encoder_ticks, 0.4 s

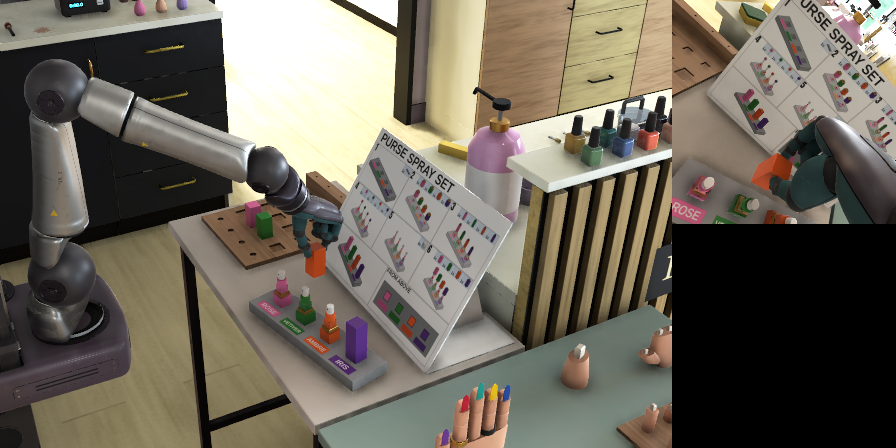R joints 29 8 4 106 33 40 -57, 501 -120 169, 0 0 -100, 98 19 0, 10, tips 15 31 124, 15 67 125, 6 45 62, -10 43 56, -22 42 51. Torso joints 558. Base. Camera -84 -1344 1033, 39 76 -51, 89 -45 1
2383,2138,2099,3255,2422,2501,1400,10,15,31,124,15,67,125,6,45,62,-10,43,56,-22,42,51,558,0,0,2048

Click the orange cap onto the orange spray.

2481,2200,2057,3178,2478,2597,1243,0,20,69,105,22,28,106,6,45,63,-11,44,55,-21,41,51,558,0,0,2048
